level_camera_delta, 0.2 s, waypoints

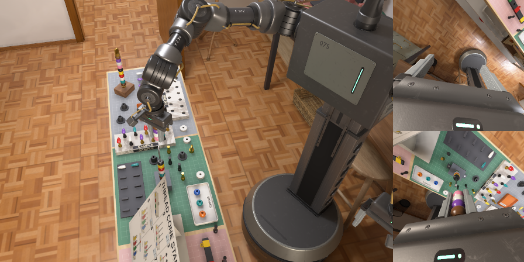R -137 883 778, 0 100 0, -83 0 55, 25. L 424 758 346, 0 100 0, -63 0 78, 110. Camera 1160, 0 74 67, 100 0 0

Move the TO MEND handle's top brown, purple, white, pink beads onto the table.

R496521526500502499475 L500500501
